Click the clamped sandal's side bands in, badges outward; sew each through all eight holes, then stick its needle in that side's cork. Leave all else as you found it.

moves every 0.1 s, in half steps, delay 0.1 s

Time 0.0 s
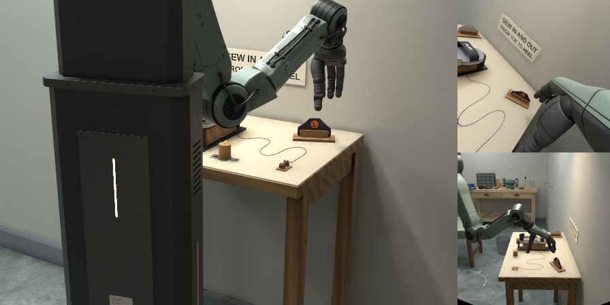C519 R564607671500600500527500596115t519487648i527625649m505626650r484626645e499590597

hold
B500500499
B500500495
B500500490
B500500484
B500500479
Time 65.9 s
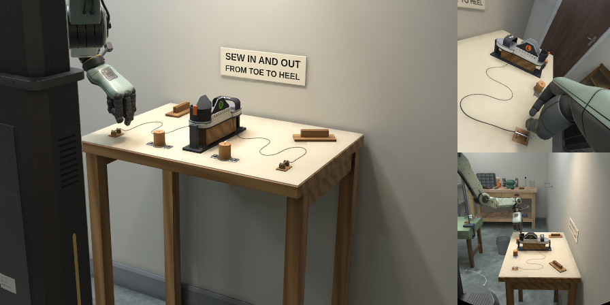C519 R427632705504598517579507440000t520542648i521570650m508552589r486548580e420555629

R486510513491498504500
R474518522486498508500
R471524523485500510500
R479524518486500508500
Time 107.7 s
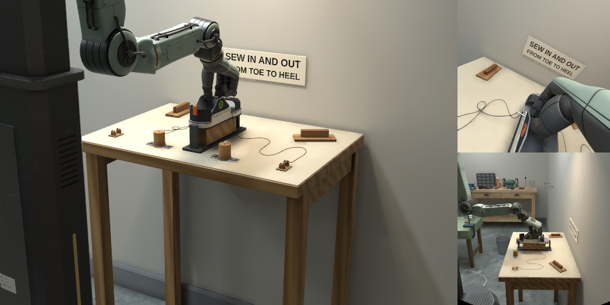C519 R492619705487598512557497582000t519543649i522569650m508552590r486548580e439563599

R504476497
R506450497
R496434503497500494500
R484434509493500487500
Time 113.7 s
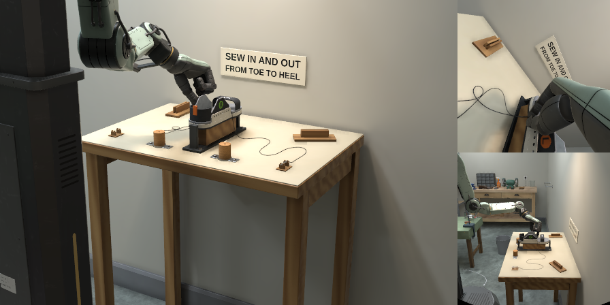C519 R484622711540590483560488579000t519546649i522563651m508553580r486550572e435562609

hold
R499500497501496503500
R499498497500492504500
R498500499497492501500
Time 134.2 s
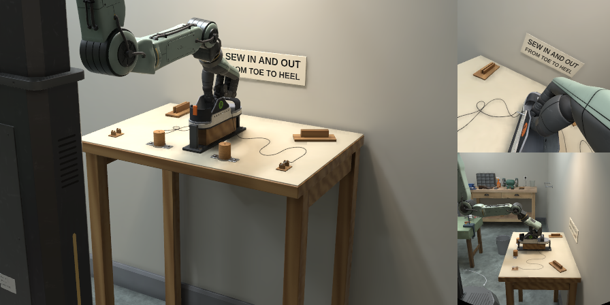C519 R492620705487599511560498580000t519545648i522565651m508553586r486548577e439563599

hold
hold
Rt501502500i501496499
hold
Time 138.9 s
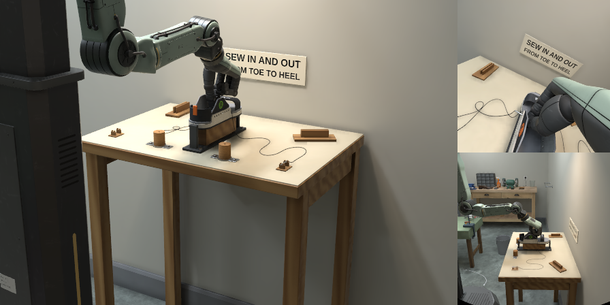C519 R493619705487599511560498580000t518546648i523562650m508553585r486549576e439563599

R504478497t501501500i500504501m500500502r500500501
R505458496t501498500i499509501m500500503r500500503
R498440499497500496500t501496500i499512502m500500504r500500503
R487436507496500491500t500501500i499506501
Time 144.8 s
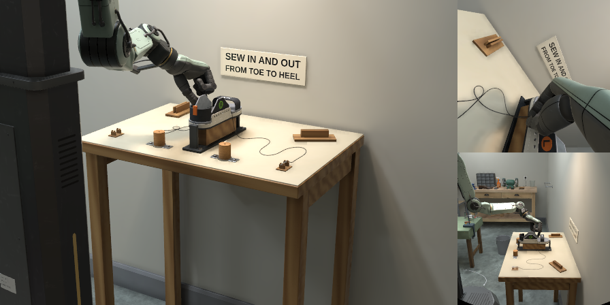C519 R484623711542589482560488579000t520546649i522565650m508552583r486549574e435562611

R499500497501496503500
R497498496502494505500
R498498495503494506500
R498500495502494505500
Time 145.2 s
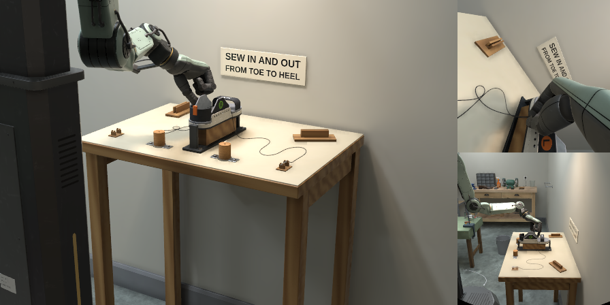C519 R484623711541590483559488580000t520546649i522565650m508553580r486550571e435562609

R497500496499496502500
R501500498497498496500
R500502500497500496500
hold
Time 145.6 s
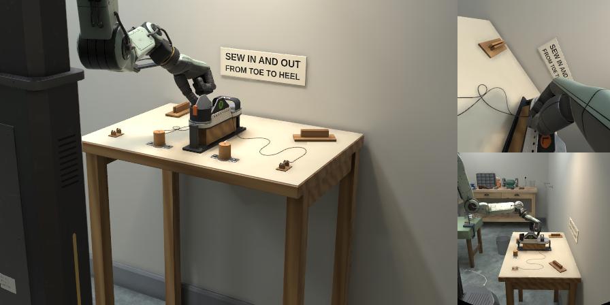C519 R484623710539591485556489582000t519547649i522565650m508553580r486550571e435562607

hold
hold
Rt501505499i501496499m500500501
Rt501500500i500500499m500499504r500499503
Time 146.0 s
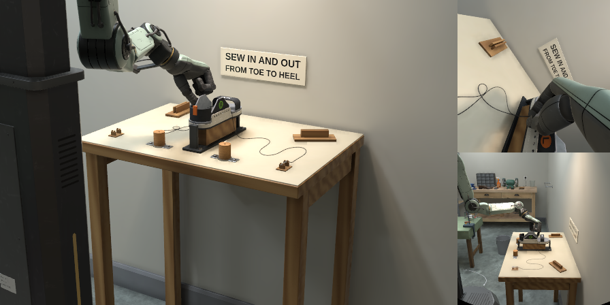C519 R484623710541590484556489582000t519547649i522565650m508553580r486550571e435562608

Rt500496500i499505500m500500507r500499507
Rt500494500i499507500m500500507
Rt500494500i499507501m500500506r500500505
Rt500497500i499503500m500500503
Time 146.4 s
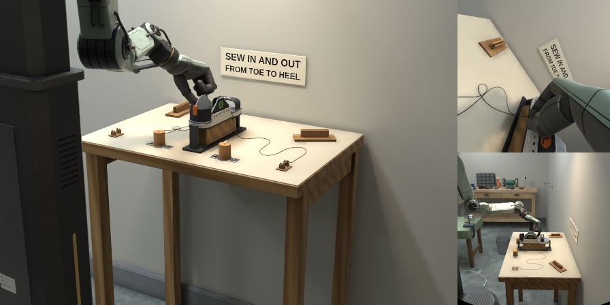C519 R484623710541590484556489582000t519543649i522569650m508553586r486549577e435562608

Ri500501500
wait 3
R492492502500504500500
R484486505501510503500
R480488503502518508500
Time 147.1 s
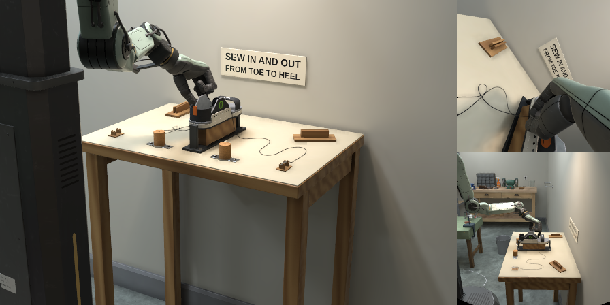C519 R483622710540590483557489581003t519540649i521572650m508553589r486549579e434562608

R480494498503522511500
R483500498503524511500
R488506498501524510500
R495514497501520507500
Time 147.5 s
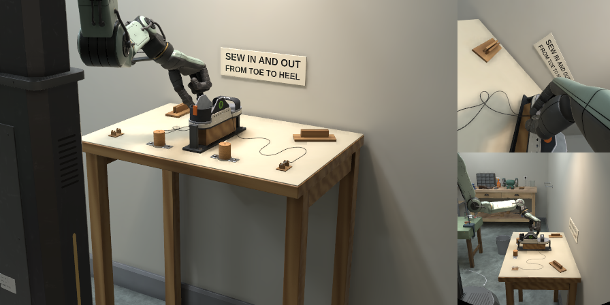C519 R479621710531593480570492571003t519540649i521572650m508553589r486549579e434561612

R500518496502512505500
R502512496501506503500
hold
hold
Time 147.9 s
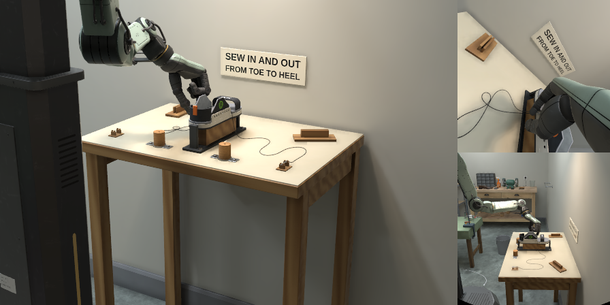C519 R478624710525594478577495563003t519540649i521572650m508553589r486549579e434561615

R502498501
R504498500
R505498498
hold
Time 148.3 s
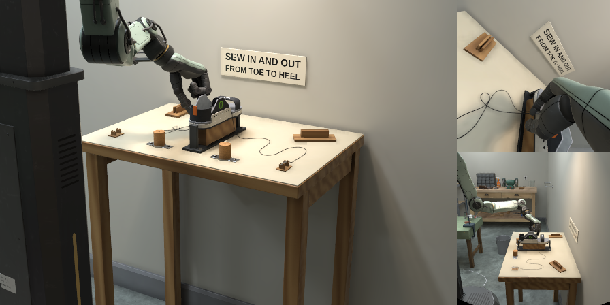C519 R478624710525594478577495563003t519540649i521572650m508553589r486549579e434561615

hold
hold
hold
hold
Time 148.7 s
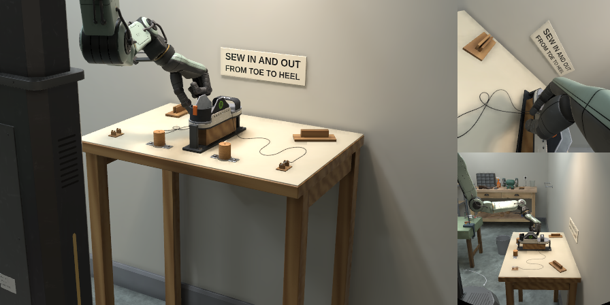C519 R479624709525594478577495563003t519540649i521572650m508553589r486549579e435561615

hold
hold
hold
R503498499
hold
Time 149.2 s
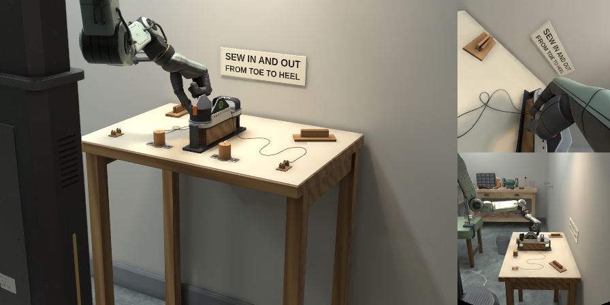C519 R479623709525594478577495563003t519540649i521572650m508553589r486549579e435561615

R500500500
hold
hold
hold
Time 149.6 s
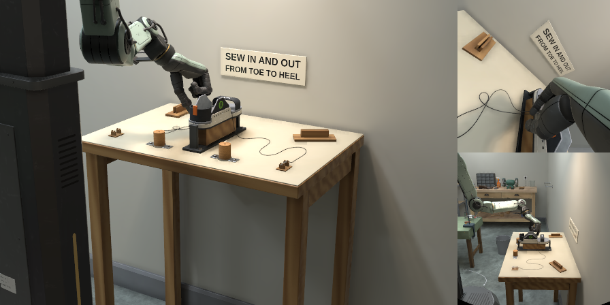C519 R479623709525594478577495563003t519540649i521572650m508553589r486549579e435561615

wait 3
R498486504505496507500
R498470508511490513500t500502500i500498500
R505460507517486519500i500499500
R514456503520486522500i500499500m500500499r500500499
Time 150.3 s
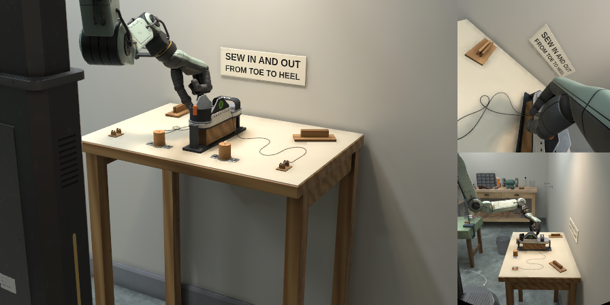C519 R478620711521596482575496566002t519541649i521572650m508553589r486549579e435561612

R522452498521484523500i500499500m499500500r500499500
R528452490522484521500m500500499
R537454482522484521500t500501500m500500501r500500501
R546460475522484521500
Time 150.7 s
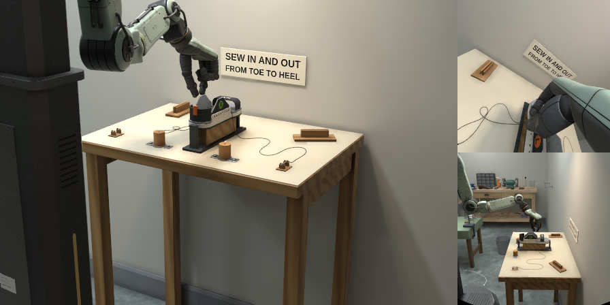C519 R482610711505600499567497574000t519542649i521570650m508553589r486548579e437563604

R549478470519486520500
R548496471516488516500
R529504484509494509500
R509502496
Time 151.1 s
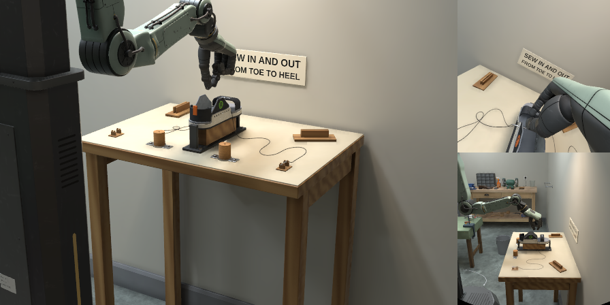C519 R492605706490599514559495580000t520543649i521570650m508553590r486549580e439563599

hold
R497500501
hold
hold
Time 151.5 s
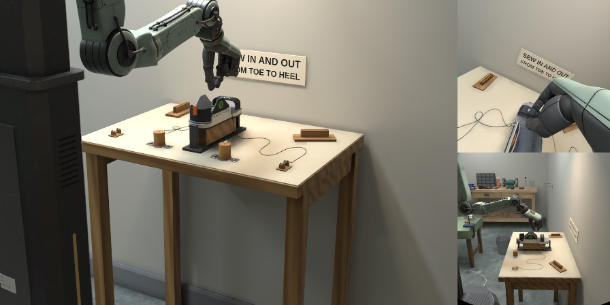C519 R493605705488598514559495581000t519543649i521570650m508553590r486549580e439563599

Rt500503500i500497500
Rt500504500i501495500
Rt500505500i501495500
Rt500504500i501495500
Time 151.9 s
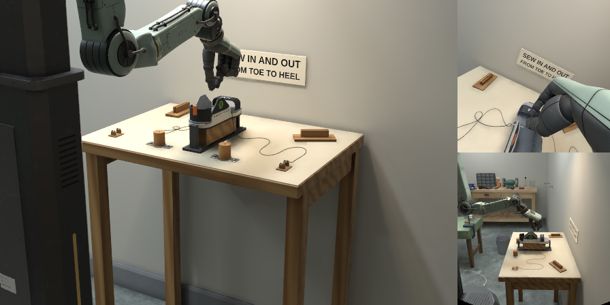C519 R493605705488598514559495581000t520545649i522568650m508553590r486549580e439563599

Rt500501500i500498500
Rt500501499i500498499m500500499r500500499
Rt500502499i500497499m500500498r500500498
hold
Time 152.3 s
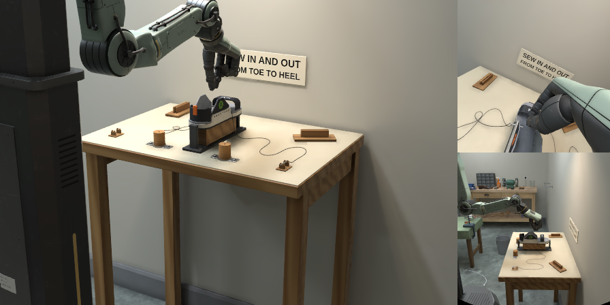C519 R493605705488598514559495581000t520547649i522564651m508553590r486549580e439563599

Rt500502500i500498500
Rm500500499
hold
hold
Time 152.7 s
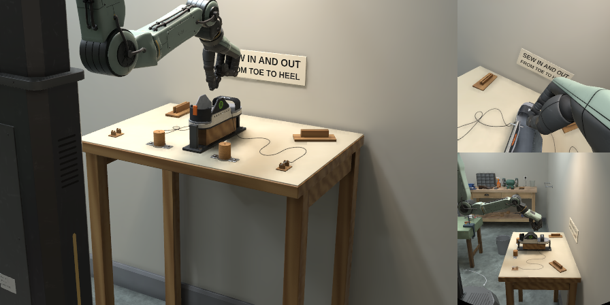C519 R493605705488598514559495581000t519547649i522564651m508553588r486549578e439563599

hold
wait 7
R498518499
R498536499t500499500i500501500m500500501
R498544499t500497500i499504500m500500502r500500501
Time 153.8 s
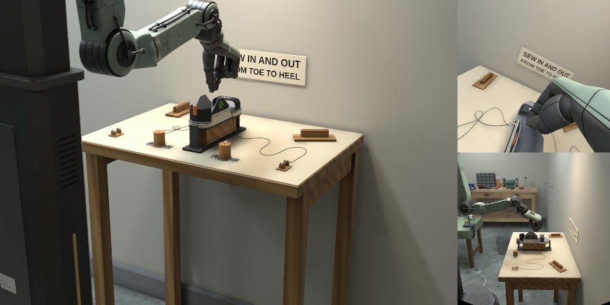C519 R493608705488598514559495581000t519547649i522564651m508553587r486549578e439564598

R499542502t500496500i499505500r500500502
R497536501
R497528501
R497524501
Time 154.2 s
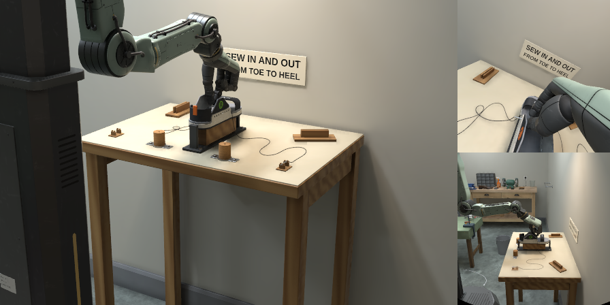C519 R492616705488598514559495581000t519544649i521569651m508553589r486548580e438564598

R497518501
R499510502
hold
R500500500
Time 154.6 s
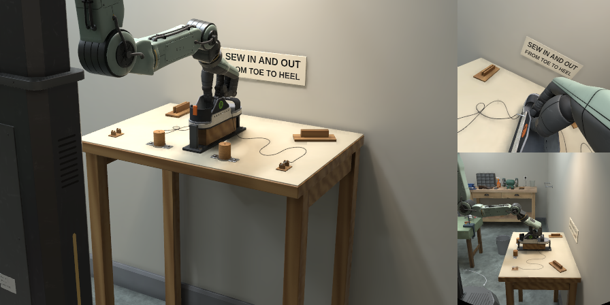C519 R492620706488598514559495581000t519543649i521569651m508553589r486549580e438564598

hold
hold
Rt501500499
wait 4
R500502500
Rt500500501
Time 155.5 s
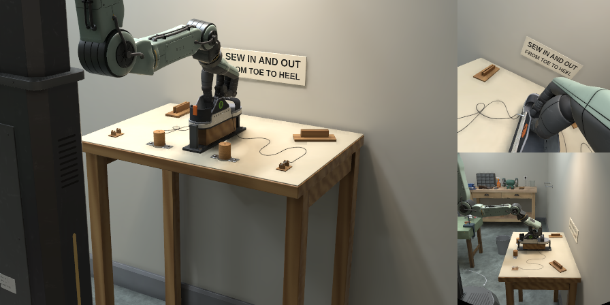C519 R492620706488598514559495581000t519543648i521569651m508553589r486549580e438564598

R500502500
R500502500
Rt501500500
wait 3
R500502500
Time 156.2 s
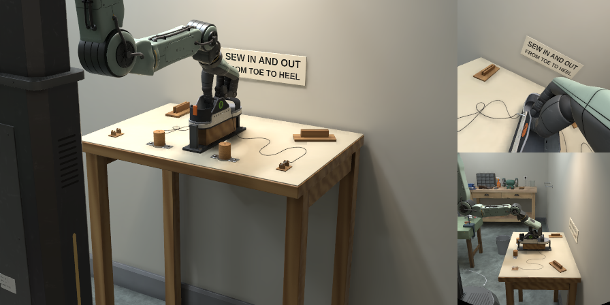C519 R492620705488598514559495581000t520543649i521569651m508553589r486549580e438564598

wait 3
R500502500500496504500
R500502500499492506500
hold
Rt500499501
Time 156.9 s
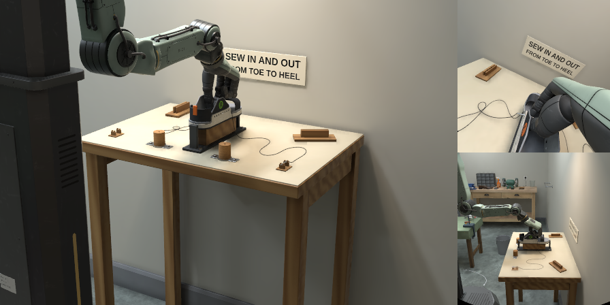C519 R492620705486598514557497582000t520544648i521569651m508553589r486549580e439563599

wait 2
Rt500498500
hold
Rt499497500
hold
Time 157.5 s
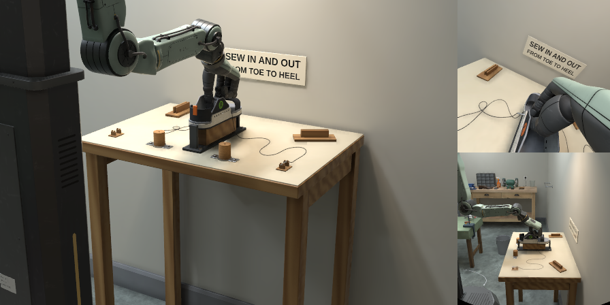C519 R492620705485598513556497583000t520544649i521569651m508553589r486549580e439563599

R500502500i500501499
Rt500496500i500502499
Rt500495501
hold
R500502500t499496501i499503501
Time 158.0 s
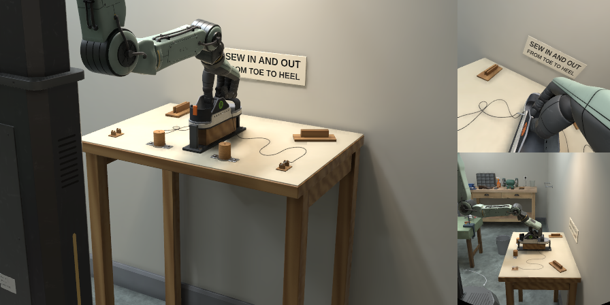C519 R492620705485598513556497583000t520543648i522568649m508553589r486549580e439563599

hold
Ri499504501
Rt499495501
R500502500i499504501
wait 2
Rt500501501i500498501
Rt500504500i500496500
R502502501i501493500
Rt500506499i501493499
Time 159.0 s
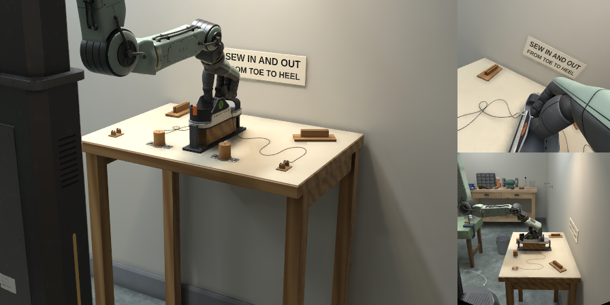C519 R492620705485598513556497583000t519543649i521569651m508553589r486549580e439563599

Rt500506500
R503502504
Rt500501499r500500499
Rt500503499i500498500m500500499
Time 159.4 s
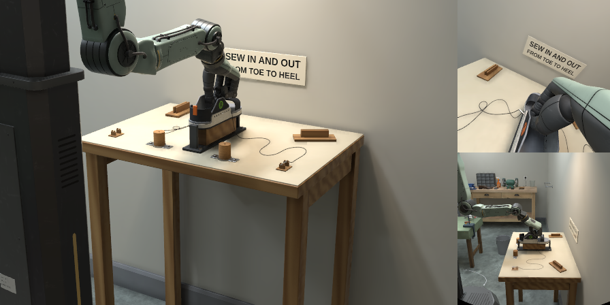C519 R492620705485598513556497583000t520545650i522563650m508553589r486549580e439563599

Rr500500498
R501502503m500500498
hold
hold
hold
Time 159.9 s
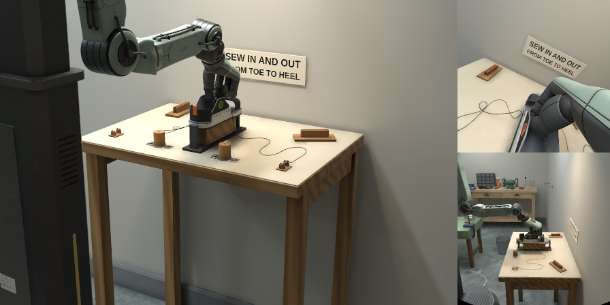C519 R492620705485598513556497583000t519545649i522562650m508553587r486549578e440563599

R500500500
hold
R499498502i500498499
Rt500502499
R500498500
